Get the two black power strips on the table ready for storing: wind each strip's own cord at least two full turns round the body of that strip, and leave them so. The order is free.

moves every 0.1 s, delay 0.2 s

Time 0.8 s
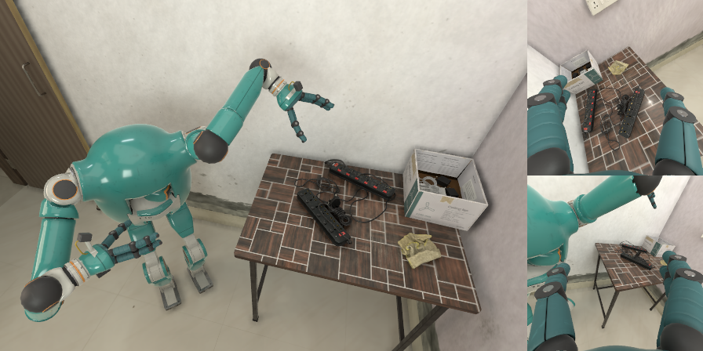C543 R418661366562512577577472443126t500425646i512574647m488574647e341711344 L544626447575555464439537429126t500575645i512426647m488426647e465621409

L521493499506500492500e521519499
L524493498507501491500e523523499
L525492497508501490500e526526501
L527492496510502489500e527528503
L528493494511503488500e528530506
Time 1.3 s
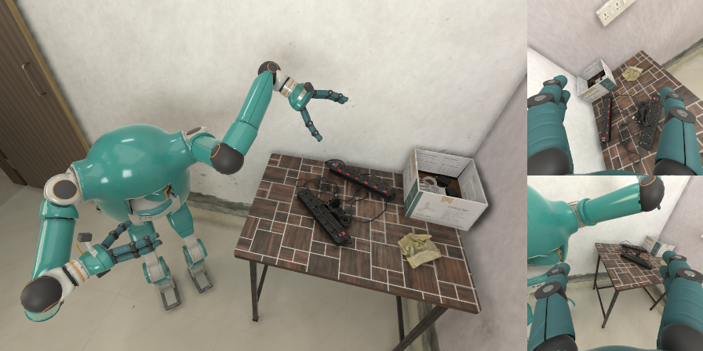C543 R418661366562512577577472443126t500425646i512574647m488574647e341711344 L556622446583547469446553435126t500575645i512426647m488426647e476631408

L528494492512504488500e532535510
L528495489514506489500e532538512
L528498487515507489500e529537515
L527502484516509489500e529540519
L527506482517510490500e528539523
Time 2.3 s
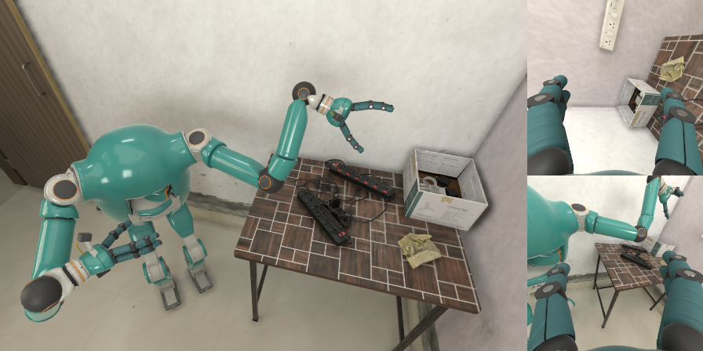C543 R418661366562512577577472443126t500425646i512574647m488574647e341711344 L585625430587533465462592493126t500575645i512426647m488426647e508670425

L514543484519517502500e515527545
L511548489519517504500e513522547
L508551494518516507500e510517548
L505554498517515510500e508511547
L502556505513512514500e505508546
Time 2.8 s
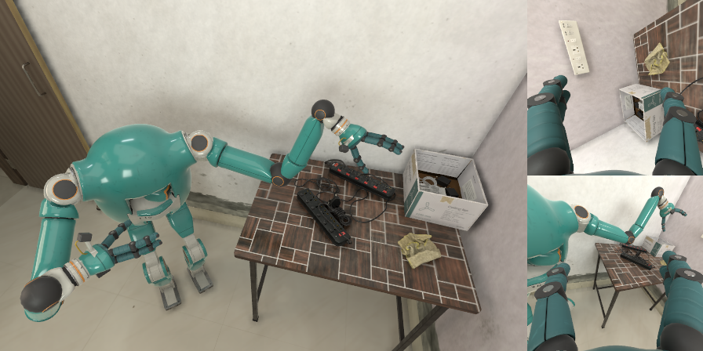C543 R418661366562512577577472443126t500425646i512574647m488574647e341711344 L593649422574551456464585538126t500575645i512426647m488426647e518685449

L500558512508506519500e503504545
L498555518505500522500e501500541
L495551523503496523500e500496539
L492546526502494523500e499493537
L491540528502493522500e498491533
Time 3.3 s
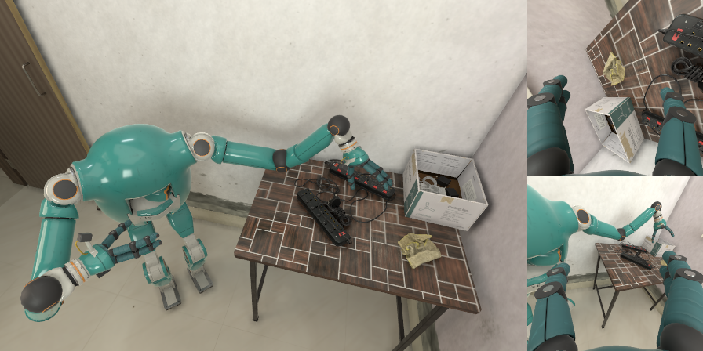C543 R418661366562512577577472443126t500425646i512574647m488574647e341711344 L593678426550576459449564557126t500575645i512426647m488426647e521689474

L490535529503492521500e498488529
L489528528503491519500e497487526
L489522527502490517500e498486522
L489518525502490516500e498486518
L490514523502490515500e497486515
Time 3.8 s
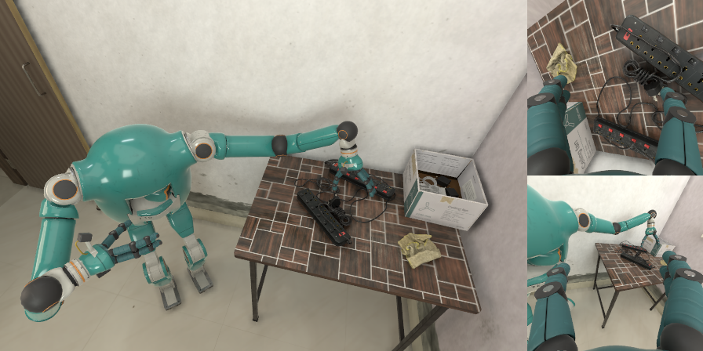C543 R418661366562512577577472443126t500425646i512574647m488574647e341711344 L586700444518594470419531549126t500575645i512426647m488426647e520684492

L491511521502490513500e498487512
L492507518502491510500e499487510
L493505514502493509500e497489508
L494504512501494507500e499492506
L496503510501495506500e499495503
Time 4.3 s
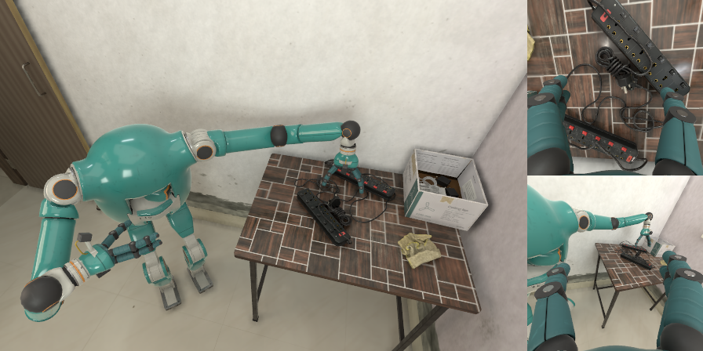C543 R418661366562512577577472443126t500425646i512574647m488574647e341711344 L581707456500597475406508533126t500575645i512426647m488426647e519677500

L497501507501496504500e500495502
L498500503501497502500e499497502
L499500501500499501500
hold
hold
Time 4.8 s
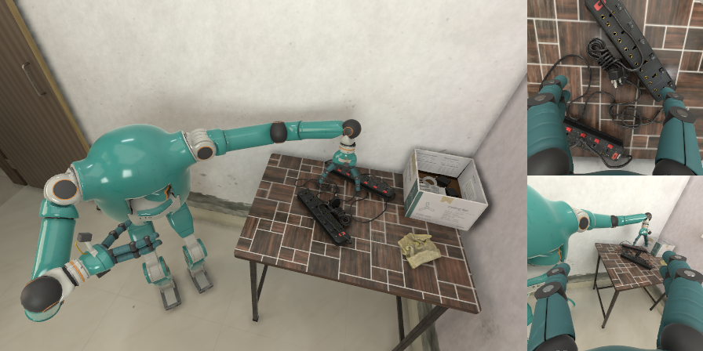C543 R418661366562512577577472443126t500425646i512574647m488574647e341711344 L579707459494597477403500526126t500575645i512426647m488426647e518674502

hold
L500505499t500495500i500505500m500505500
L499511498500499500500t500488500i500512500m500512500e499502504
L499514498t500488500i500512500m500512500e498500506
L500513498500499500500t500490500i500511500m500511500e498502504
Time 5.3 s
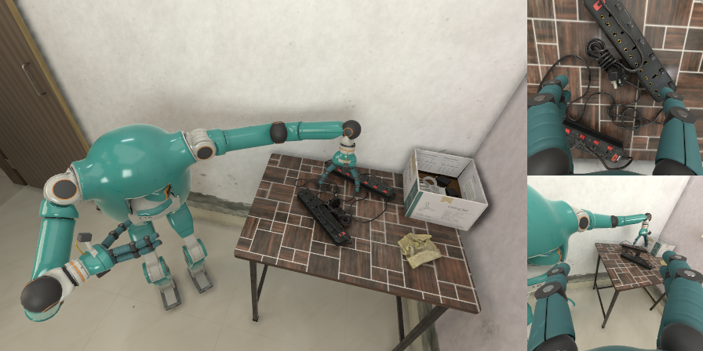C543 R418661366562512577577472443126t500425646i512574647m488574647e341711344 L579709459494597476403500526126t500572646i512429647m488429647e518674502

L500512497500499499500t500493500i500511500m500511500e499505503
L499513497500498500500t500494500i500511500m500511500
L499512498t500495500i500511500m500511500
L499513498500499500500t500494500i500511500m500511500
L500513498t500493500i500511500m500511500
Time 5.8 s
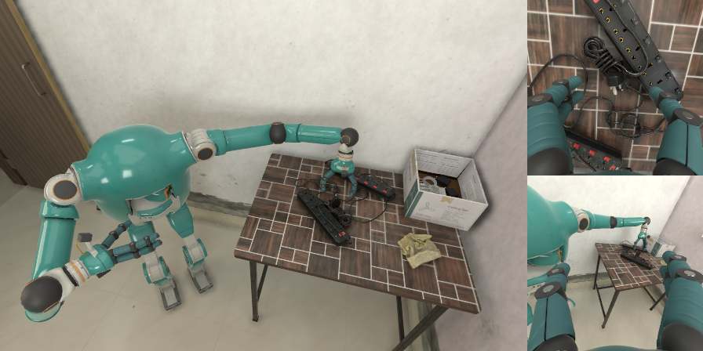C543 R418661366562512577577472443126t500425646i512574647m488574647e341711344 L579717458494597477403500523093t500558646i512447647m488447647e517676504

L500513498500499500500t500492500i500511500m500511500
L500512497t500491500i500505500m500505500
L499511498500499500500t500491500i500505500m500505500
L499509498t500491500i500504500m500504500
L500508498t500492500
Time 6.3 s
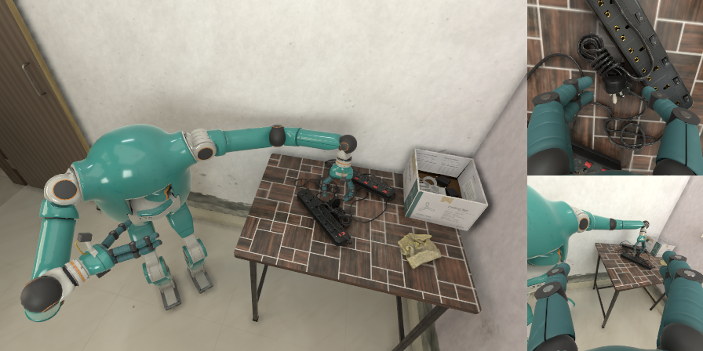C543 R418661366562512577577472443126t500425646i512574647m488574647e341711344 L578723457495597477402500521069t500547646i512461647m488461647e517680505

L500508498t500498499i500505499m500505499
L500508498t500489498i500511498m500511498
L499507498t500497499i500502499m500502499
L499507498t500499500i500497500m500497500
L500505499i500494501m500494501
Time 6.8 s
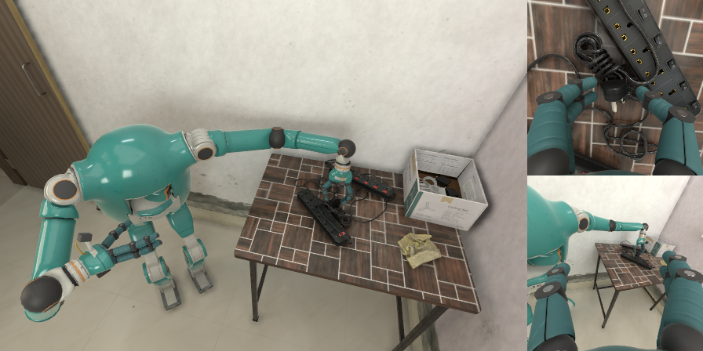C543 R418661366562512577577472443126t500425646i512574647m488574647e341711344 L578728456495597476402500521049t500536645i512469646m488469646e517683505

hold
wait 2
Lt500492500i500508500m500508500
Lt500488500i500512500m500512500
Lt500488500i500512500m500512500
Lt500497500i500502500m500502500
